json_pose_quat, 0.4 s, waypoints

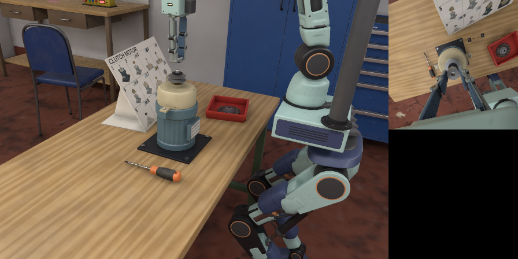R 421 206 327, 0 -1 -100, -7 -100 1, 34. Base. Camera -41 1136 606, 35 -82 -46, -91 -41 4
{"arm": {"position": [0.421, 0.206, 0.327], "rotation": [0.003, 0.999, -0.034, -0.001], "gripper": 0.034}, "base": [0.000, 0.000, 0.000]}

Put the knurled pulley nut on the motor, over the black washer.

{"arm": {"position": [0.421, 0.207, 0.313], "rotation": [0.001, 0.999, -0.034, -0.001], "gripper": 0.000}}
